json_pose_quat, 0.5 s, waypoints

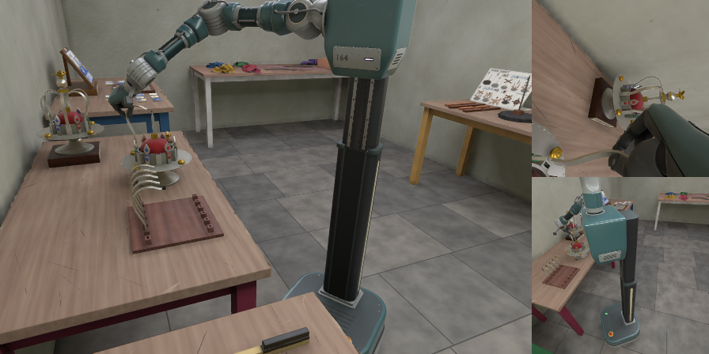R 301 -750 983, -46 -31 -83, 48 -88 6, 0, tips 16 39 124, 16 54 126, 6 45 63, -10 43 55, -22 42 51. Base. Camera 1093 364 1308, -77 -49 -40, -55 84 3
{"arm": {"position": [0.301, -0.750, 0.983], "rotation": [0.099, 0.929, 0.229, -0.273], "gripper": 0.000, "thumb": [0.016, 0.039, 0.124], "index": [0.016, 0.054, 0.126], "middle": [0.006, 0.045, 0.063], "ring": [-0.010, 0.043, 0.055], "little": [-0.022, 0.042, 0.051]}, "base": [0.000, 0.000, 0.000]}

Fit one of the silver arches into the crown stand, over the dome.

{"arm": {"position": [0.299, -0.748, 0.978], "rotation": [0.091, 0.930, 0.226, -0.274], "thumb": [0.016, 0.050, 0.121], "index": [0.018, 0.044, 0.122], "little": [-0.021, 0.042, 0.051]}}
